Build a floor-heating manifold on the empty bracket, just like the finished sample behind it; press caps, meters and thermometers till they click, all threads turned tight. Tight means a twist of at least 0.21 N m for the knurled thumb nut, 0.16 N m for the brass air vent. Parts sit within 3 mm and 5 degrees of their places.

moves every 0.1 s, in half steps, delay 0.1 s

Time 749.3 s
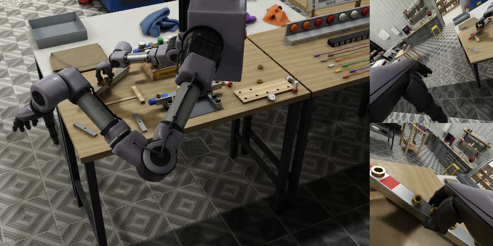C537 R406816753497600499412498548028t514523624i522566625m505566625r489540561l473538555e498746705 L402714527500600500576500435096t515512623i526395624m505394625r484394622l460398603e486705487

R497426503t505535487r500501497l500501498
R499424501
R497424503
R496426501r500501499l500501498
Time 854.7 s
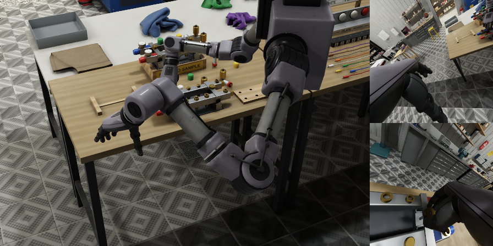C537 R491805706500600500484500401026t515526625i522566625m505567626r489540566l473538559e564744701 L463714515500600500576500435096t515512623i526395624m505394625r484394622l460398603e547705474

Rt502520494i500493498m500491496
Rr500500497l500500497
R499500499500522500500t502519494i499492498m500490496r500500497
R499500499500562500500l500500498
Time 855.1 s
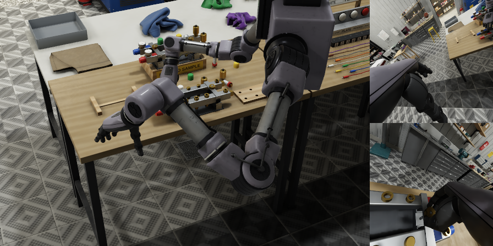C537 R491805707500600500483500402022t515528624i522565625m505565625r489540562l473538556e564743701 L463714515500600500576500435096t515512623i526395624m505394625r484394622l460398603e547705474

R499500499501592501500m500491497r500500497l500500498
R499500499501602501500l500500498
R499500499500606500500r500501497l500501498
R499500499500604503500
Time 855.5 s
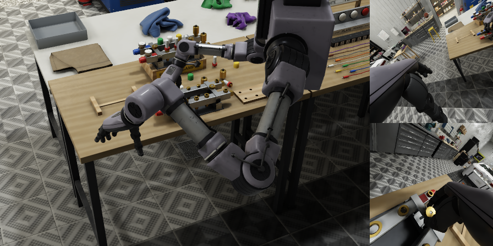C537 R490805706501600500426501432022t515528624i522565625m505565625r489540559l473538554e580746703 L463714515500600500576500435096t515512623i526395624m505394625r484394622l460398603e547705474

R499500499500602503500l500501498
R499500499501604501500r500501499
R497500500503604500500
R497500500503604500500m500490496r500501499l500501499
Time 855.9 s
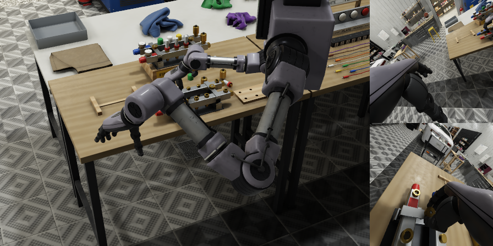C537 R490805706501600499400501492022t515528624i522565625m505565625r488541557l473539552e592752692 L463714515500600500576500435096t515512623i526395624m505394625r484394622l460398603e547705474

R500500500503606500500
R500500500503604500500
R500500500504604499500
R499500501503604497500
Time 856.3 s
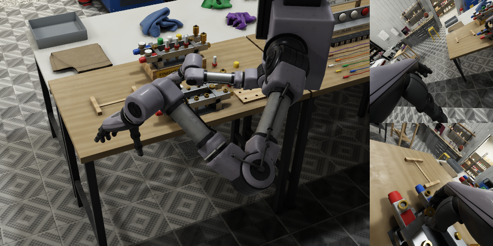C537 R490805706499600499422501563022t515528624i522565625m505566625r488542556l472540551e589757671 L463714515500600500576500435096t515512623i526395624m505394625r484394622l460398603e547705474

R500500500501604499500
R501500501501604499500
R501500501501604496500
R500500500501604496500
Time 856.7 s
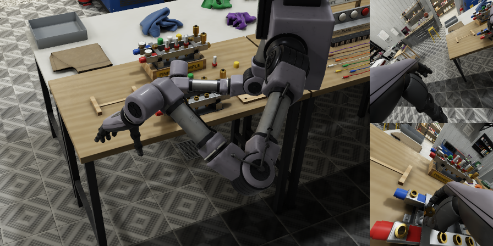C537 R490805706498600499495501600022t515528624i522565625m505565625r488542556l472540551e573757661 L463714515500600500576500435096t515512623i526395624m505394625r484394622l460398603e547705474

R500500500500604497500t501509498i500495499m500495499
R503500500500602497500t499500500i500499500m500499500
R503500500500560497500t500499500i500501500m500501500
R501500499499478499500
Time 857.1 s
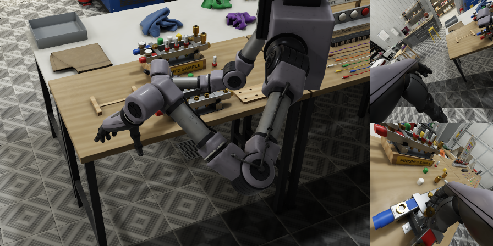C537 R490805707499600500558500582024t515527624i522566625m505566625r488542556l472540551e553751662 L463714515500600500576500435096t515512623i526395624m505394625r484394622l460398603e547705474

R503502497499420499500t501500500i500501500m500501500
R501500499500398500500t500499500i500501500m500501500
R499498499501394501500t500495500i500505500m500505500
R500498500501394501500i501506500m500505500r500499505l500499504
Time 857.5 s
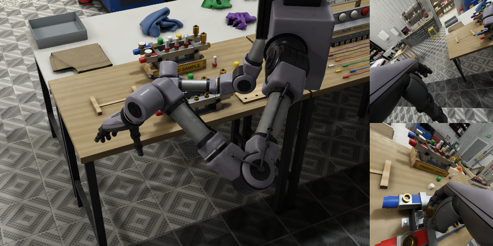C537 R490805706500600499514501599028t516526624i522568625m505568625r488542556l472540551e563754660 L463714515500600500576500435096t515512623i526395624m505394625r484394622l460398603e547705474

R500500500501394501500i500504500
R500498500500392503500r500499505l500499505
R501498501500394503500t499499500r500499505l500499504
R501496501500394503500r500499505l500499504
